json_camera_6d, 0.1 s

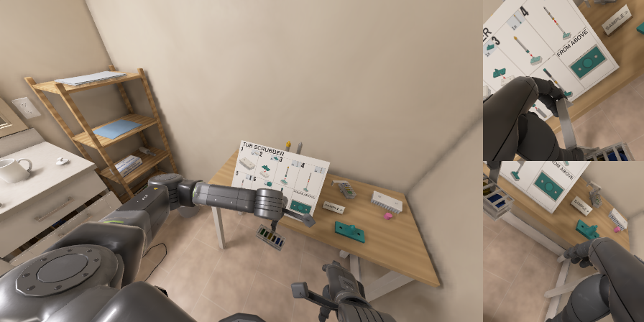R 226 352 436, 0 78 62, 47 -55 69, 96, tips 15 -12 123, 21 106 124, 4 106 125, -13 107 122, -28 104 102. L 132 209 596, 1 79 62, -47 55 -69, 59, tips 15 -9 124, 24 -90 125, 6 -76 124, -11 -43 56, -22 -42 51. Base. Head 28 38. Camera 1457, 0 -78 -62
{"right": {"position": [0.226, 0.352, 0.436], "rotation": [-0.883, -0.287, 0.370, 0.469, -0.550, 0.691], "gripper": 0.096, "thumb": [0.015, -0.012, 0.123], "index": [0.021, 0.106, 0.124], "middle": [0.004, 0.106, 0.125], "ring": [-0.013, 0.107, 0.122], "little": [-0.028, 0.104, 0.102]}, "left": {"position": [0.132, 0.209, 0.596], "rotation": [0.884, 0.285, -0.372, -0.468, 0.550, -0.692], "gripper": 0.059, "thumb": [0.015, -0.009, 0.124], "index": [0.024, -0.090, 0.125], "middle": [0.006, -0.076, 0.124], "ring": [-0.011, -0.043, 0.056], "little": [-0.022, -0.042, 0.051]}, "base": [0.000, 0.000, 0.000], "head": [0.488, 0.662]}

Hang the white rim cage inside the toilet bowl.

{"right": {"position": [0.225, 0.353, 0.435], "rotation": [-0.883, -0.287, 0.371, 0.469, -0.550, 0.692], "gripper": 0.096, "thumb": [0.015, -0.012, 0.123], "index": [0.021, 0.106, 0.124], "middle": [0.004, 0.106, 0.125], "ring": [-0.013, 0.107, 0.122], "little": [-0.028, 0.104, 0.102]}, "left": {"position": [0.131, 0.209, 0.595], "rotation": [0.883, 0.284, -0.373, -0.468, 0.549, -0.692], "gripper": 0.046, "thumb": [0.016, -0.016, 0.124], "index": [0.023, -0.080, 0.125], "middle": [0.006, -0.080, 0.125], "ring": [-0.011, -0.043, 0.057], "little": [-0.022, -0.042, 0.051]}, "base": [-0.003, 0.006, 0.065], "head": [0.487, 0.662]}
